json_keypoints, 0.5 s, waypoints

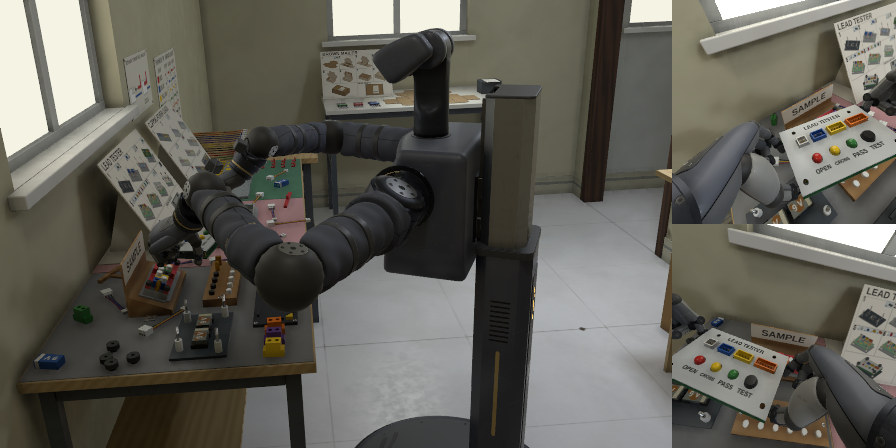R 513 126 156, -10 41 -91, 97 23 0, 30, tips 15 16 125, 15 78 126, 6 43 75, -10 40 66, -22 39 60. L 475 297 156, 8 -41 -91, -98 -21 0, 30, tips 15 -16 124, 15 -77 125, 6 -44 74, -10 -40 66, -22 -39 60. Base. Camera -264 1273 659, 36 -86 -35, -93 -37 -4
{"right": {"points": [524.9, 77.9, 264.8, 488.9, 120.9, 155.8, 537.3, 132.1, 155.6], "thumb": [14.9, 16.0, 124.8], "index": [14.9, 78.0, 125.5], "middle": [6.3, 43.4, 74.7], "ring": [-9.7, 40.1, 66.1], "little": [-21.5, 39.1, 60.0]}, "left": {"points": [465.3, 346.4, 264.8, 450.9, 291.7, 156.1, 499.6, 301.9, 155.9], "thumb": [15.1, -15.7, 124.2], "index": [14.9, -77.4, 125.0], "middle": [6.2, -43.6, 74.2], "ring": [-9.7, -40.0, 66.5], "little": [-21.6, -39.1, 60.0]}, "base": [0.0, 0.0, 0.000]}

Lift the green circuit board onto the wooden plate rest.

{"right": {"points": [523.3, 79.8, 265.7, 487.2, 123.1, 156.9, 535.5, 134.5, 156.8], "thumb": [18.1, 15.8, 125.2], "index": [15.7, 78.5, 124.8], "middle": [6.0, 43.3, 74.4], "ring": [-9.8, 40.1, 65.4], "little": [-21.2, 38.4, 59.6]}, "left": {"points": [465.0, 344.2, 266.0, 450.0, 289.1, 157.4, 500.1, 299.5, 157.2], "thumb": [18.2, -15.1, 125.0], "index": [15.9, -78.5, 126.0], "middle": [6.2, -43.7, 74.6], "ring": [-9.7, -40.0, 66.6], "little": [-21.5, -39.1, 60.1]}, "base": [0.1, 0.0, -0.057]}
